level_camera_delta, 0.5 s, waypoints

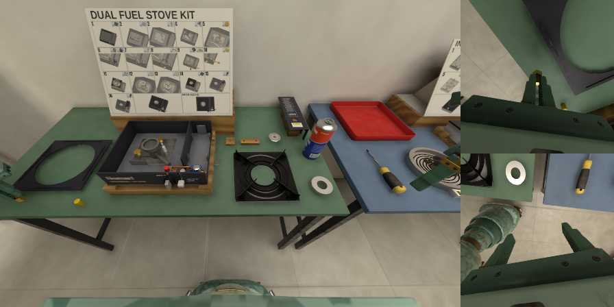R 429 288 180, 1 100 0, 94 0 34, 92. L -673 468 227, 0 100 0, 71 0 71, 7. Base. Head 0 50. Camera 545, 0 77 64, 100 0 0

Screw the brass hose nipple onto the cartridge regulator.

R502501500500500500500 L502499499500500500493 B485445500
